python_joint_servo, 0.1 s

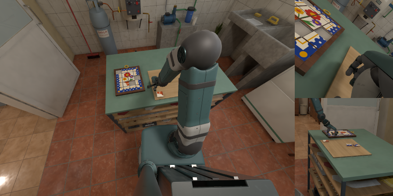R joints -12 25 132 -15 5, 516 112 43, 1 6 -100, 99 13 1, 33, tips 15 14 109, 15 80 110, 6 44 74. Torso joints 608. Base. Camera 7 172 723, 50 -1 -87, -2 -100 0
arm.servo_j([-0.203, 0.444, 2.300, -0.264, 0.088])
arm.gripper.move(0.033)
arm.move_thumb(0.015, 0.014, 0.109)
arm.move_index(0.015, 0.080, 0.110)
arm.move_middle(0.006, 0.044, 0.074)
torso.move(0.608)
base.move(0.000, 0.000, 0.000)

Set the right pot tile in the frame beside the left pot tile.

arm.servo_j([-0.142, 0.391, 2.428, -0.324, 0.033])
arm.move_middle(0.006, 0.044, 0.075)
